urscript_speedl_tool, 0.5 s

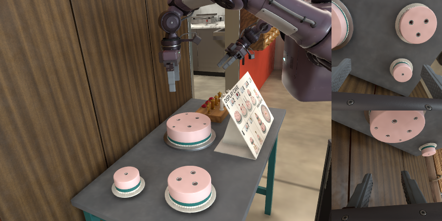R 253 365 1321, -75 61 -25, 32 0 -95, 44. L 3 296 908, 0 100 0, -16 0 -99, 110. Base. Camera 696, -4 40 91, 100 10 0

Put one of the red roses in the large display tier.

speedl(in_tool([0.114, -0.192, 0.074, 0.24, 0.50, 0.26]), a=5) # right
rq_move(152) # right
speedl(in_tool([-0.001, -0.001, 0.000, 0.00, 0.00, 0.00]), a=5) # left
rq_move(0) # left
set_base([0.000, 0.000, 0.000])
